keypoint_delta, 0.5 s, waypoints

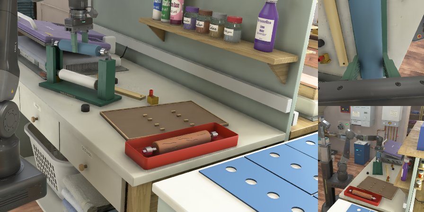R -287 382 1605, 5 100 -4, -56 0 -83, 43. Camera 570, 3 35 94, 100 -7 0

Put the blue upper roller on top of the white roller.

R500510500494500492506500508
